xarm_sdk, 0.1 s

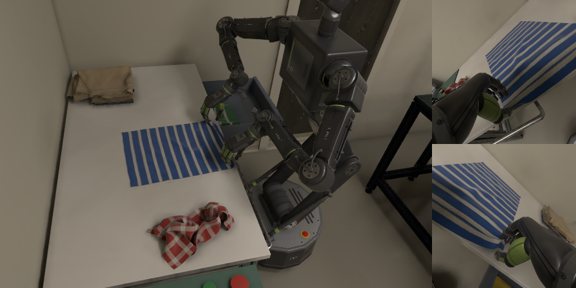R 377 -160 834, 7 0 -100, 100 7 7, 29, tips 16 23 125, 20 68 126, 4 66 125, -13 66 122, -28 67 110. L 370 103 835, 8 0 -100, -99 7 -8, 27, tips 14 -25 124, 21 -65 125, 4 -67 125, -13 -65 122, -28 -67 109. Base. Camera 749 996 1759, -25 -71 -66, -96 27 6
right.set_servo_cartesian([377.4, -159.7, 834.0, 176.0, 0.0, 93.8])
right.set_gripper_position(258)
right.move_thumb(15.8, 22.8, 125.2)
right.move_index(20.1, 67.8, 125.7)
right.move_middle(3.9, 66.1, 124.9)
right.move_ring(-12.6, 66.0, 121.7)
right.move_little(-27.9, 67.3, 109.5)
left.set_servo_cartesian([369.5, 103.5, 834.7, -175.6, 0.4, -94.0])
left.set_gripper_position(235)
left.move_thumb(14.2, -24.6, 124.4)
left.move_index(21.0, -65.3, 125.1)
left.move_middle(4.0, -67.1, 125.2)
left.move_ring(-12.6, -65.4, 121.6)
left.move_little(-27.9, -67.5, 109.4)
base.move(0.0, 0.0, 0.0)

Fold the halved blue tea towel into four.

right.set_servo_cartesian([376.5, -159.8, 834.9, 176.0, 0.0, 93.8])
right.set_gripper_position(266)
right.move_thumb(15.4, 24.3, 124.6)
right.move_index(20.9, 68.5, 124.8)
right.move_middle(4.0, 68.2, 125.0)
right.move_ring(-12.6, 69.7, 121.7)
right.move_little(-27.9, 71.9, 109.5)
left.set_servo_cartesian([368.8, 103.5, 835.6, -175.6, 0.4, -94.0])
left.set_gripper_position(265)
left.move_thumb(15.1, -23.9, 124.6)
left.move_index(21.1, -69.0, 125.1)
left.move_middle(4.0, -68.6, 125.1)
left.move_ring(-12.6, -69.4, 121.6)
left.move_little(-27.9, -71.4, 109.4)
base.move(0.0, 0.1, 0.0)
